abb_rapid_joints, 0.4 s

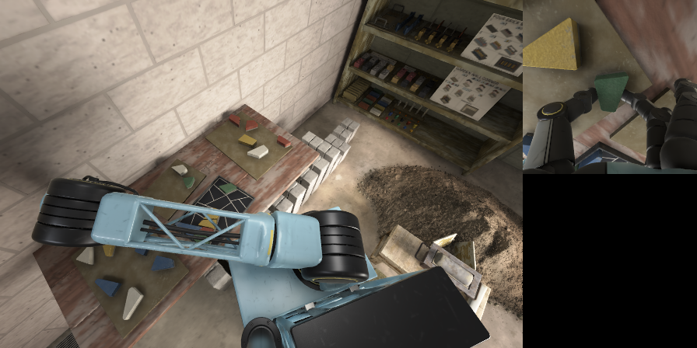R joints -69 72 -21 71 28 42 54, 514 674 54, 4 -2 -100, 97 -23 4, 35, tips 0 -31 175, 30 111 167, 0 28 178, -30 107 171. Torso joints 749. Base. Camera 5 183 1024, 49 -17 -85, -32 -95 0
MoveAbsJ [-68.8,72.0,-21.2,70.7,27.6,41.6,54.0], vmax, fine, tool0;
g_MoveTo 35.4;
Set_thumb [0.0,-31.1,175.4];
Set_index [30.3,111.4,167.2];
Set_middle [0.0,27.6,177.7];
Set_ring [-30.3,106.7,171.1];
Set_torso [748.5];
Set_base [0.0,0.0,0.0];

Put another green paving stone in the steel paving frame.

MoveAbsJ [-67.9,65.3,-19.5,78.5,24.8,39.5,46.1], vmax, fine, tool0;
g_MoveTo 20.6;
Set_thumb [0.0,-16.4,171.0];
Set_index [30.3,98.3,174.7];
Set_middle [0.0,4.0,169.6];
Set_ring [-30.3,108.9,169.3];
